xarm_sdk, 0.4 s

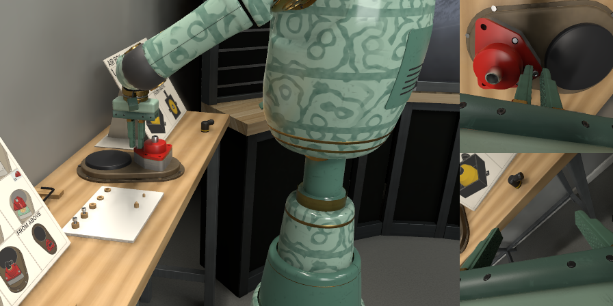R 324 -306 954, 73 29 -62, 4 -92 -39, 110. L 469 167 936, 0 0 -100, 90 43 1, 13. Base. Camera -426 1113 1422, 50 -79 -37, -84 -55 4
right.set_servo_cartesian([324.0, -306.3, 953.8, -147.6, -43.1, -21.0])
right.set_gripper_position(850)
left.set_servo_cartesian([468.5, 167.5, 936.5, 179.7, -0.1, 115.3])
left.set_gripper_position(97)
base.move(0.0, 0.0, 0.0)

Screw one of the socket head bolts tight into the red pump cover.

right.set_servo_cartesian([323.9, -306.3, 953.8, -147.5, -43.1, -21.1])
left.set_servo_cartesian([468.2, 167.8, 936.0, 179.9, -0.1, 167.4])
